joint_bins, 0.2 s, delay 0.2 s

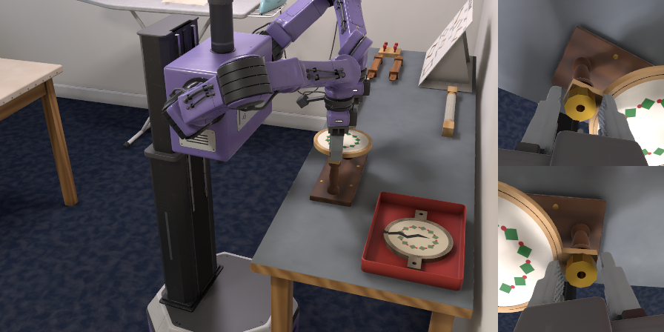R joints 130 32 65 119 93 88 -150, 389 -71 918, 0 0 -100, 32 -95 0, 42. L joints 139 40 55 126 -34 -86 112, 378 125 919, 0 1 -100, 32 -95 -1, 42. Torso joints 632. Base. Camera 682 -1299 1598, -35 79 -50, 92 39 -2

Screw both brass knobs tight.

128 128 128 128 128 128 127 0 128 128 128 128 128 129 129 0 128 128 128 128
